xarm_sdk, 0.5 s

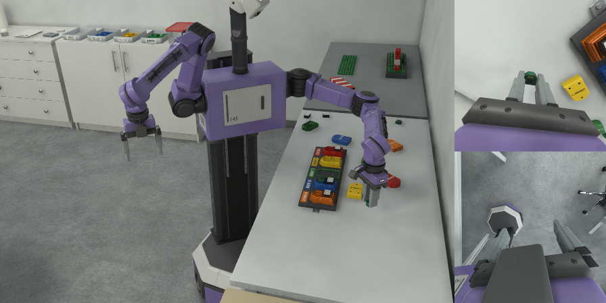R 372 -445 1069, 0 0 -100, 0 -100 0, 94. L 611 264 855, 1 0 -100, -100 -1 -1, 25. Base. Camera 1707 -543 1778, -84 24 -48, 30 95 -5
right.set_servo_cartesian([372.2, -444.8, 1068.6, -180.0, 0.0, 0.1])
right.set_gripper_position(850)
left.set_servo_cartesian([610.8, 263.9, 854.9, -179.3, 0.2, -89.1])
left.set_gripper_position(225)
base.move(0.0, 0.0, 0.0)

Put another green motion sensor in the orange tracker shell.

right.set_servo_cartesian([372.0, -444.8, 1068.7, -180.0, 0.0, 0.1])
left.set_servo_cartesian([484.7, 168.4, 862.2, -180.1, 0.1, -118.7])
left.set_gripper_position(0)
base.move(-0.2, 0.0, 0.0)
